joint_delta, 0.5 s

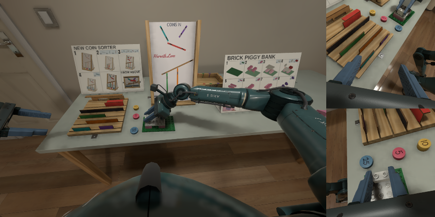R joints 79 32 -91 97 -76 42 -34, 468 38 57, 4 74 -68, 100 -4 1, 30. L joints 29 107 -42 106 -28 57 -82, 386 380 147, 33 -69 -65, -91 -42 -1, 73. Torso joints 257. Base. Head -5 43. Camera 112 -7 440, 73 -6 -68, -9 -100 0

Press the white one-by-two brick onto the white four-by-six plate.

R492498498493501500494470 L500500501500499500501500 B500500500
